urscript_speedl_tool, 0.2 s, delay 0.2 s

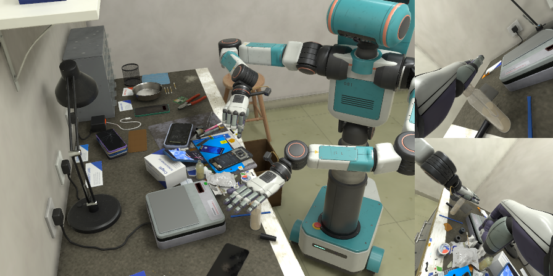R 69 733 1122, -12 90 -41, -25 -43 -87, 0, tips 22 45 80, 18 50 119, 6 36 87, -9 32 78, -19 32 71. L 76 830 866, -38 87 -31, 68 49 55, 26, tips 56 -104 74, 27 -141 91, 4 -149 97, -17 -141 93, -40 -120 81. Camera 909, -3 55 83, 100 5 0

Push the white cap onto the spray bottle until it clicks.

speedl(in_tool([0.001, 0.000, 0.000, 0.00, 0.00, 0.00]), a=5) # right
rq_move(255) # right
set_thumb([0.000, 0.000, 0.000]) # right
set_index([0.000, 0.000, 0.000]) # right
set_middle([0.000, 0.000, 0.000]) # right
set_ring([0.000, 0.000, 0.000]) # right
set_little([0.000, 0.000, 0.000]) # right
speedl(in_tool([-0.005, 0.013, 0.018, 0.00, 0.00, 0.00]), a=5) # left
rq_move(183) # left
set_thumb([0.000, 0.000, 0.000]) # left
set_index([0.000, 0.000, 0.000]) # left
set_middle([0.000, 0.000, 0.000]) # left
set_ring([0.000, 0.000, 0.000]) # left
set_little([0.000, 0.000, 0.000]) # left
